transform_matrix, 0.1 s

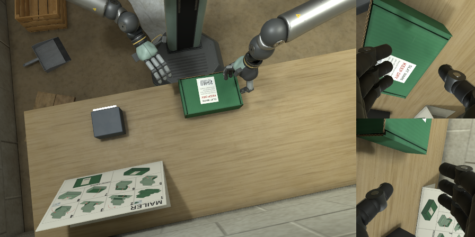R 386 -205 1004, 78 36 -51, 46 21 86, 59, tips 0 -39 145, 23 38 147, 0 38 147, -23 37 147. L 477 78 1036, 12 -14 -98, 93 37 6, 59, tips 0 39 145, 23 -38 147, 0 -37 147, -23 -37 146. Base. Camera 766 -212 2009, -19 4 -98, 19 98 0
right matrix: -0.419 0.464 0.781 0.386 0.908 0.214 0.360 -0.205 0.000 0.860 -0.511 1.004; gripper: 0.059; thumb: 0.000 -0.039 0.145; index: 0.023 0.038 0.147; middle: 0.000 0.038 0.147; ring: -0.023 0.037 0.147
left matrix: -0.352 0.929 0.116 0.477 0.920 0.366 -0.138 0.078 -0.170 0.058 -0.984 1.036; gripper: 0.059; thumb: 0.000 0.039 0.145; index: 0.023 -0.038 0.147; middle: 0.000 -0.037 0.147; ring: -0.023 -0.037 0.146
base: 0.000 0.000 0.000

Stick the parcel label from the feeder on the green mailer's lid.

right matrix: -0.418 0.464 0.781 0.386 0.908 0.214 0.359 -0.205 0.000 0.860 -0.511 1.003; gripper: 0.060; ring: -0.023 0.038 0.147
left matrix: -0.470 0.874 0.125 0.454 0.854 0.486 -0.184 0.118 -0.222 0.020 -0.975 1.046; ring: -0.023 -0.038 0.147
